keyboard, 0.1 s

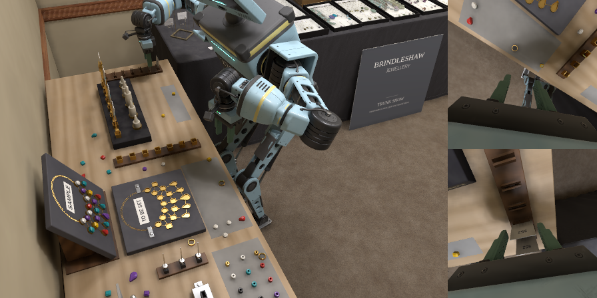R -349 970 1658, 2 100 2, -35 -1 94, 61. L 17 851 978, 1 100 1, -66 0 75, 48. Base. Camera 1033, 1 68 73, 100 -2 0

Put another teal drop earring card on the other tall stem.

R> f2 s1
